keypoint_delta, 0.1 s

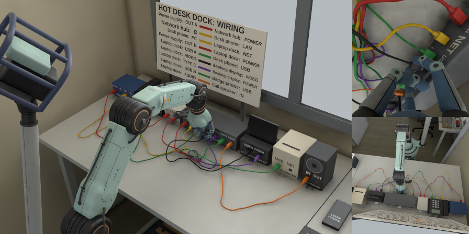R 32 1135 1450, 10 98 16, 66 -18 73, 24, tips 0 28 102, 16 4 148, -15 5 149. Base. Camera 1179, -4 58 81, 100 7 0

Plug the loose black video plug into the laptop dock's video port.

R501501502511497513492502491i478499490m522499490 B500500500
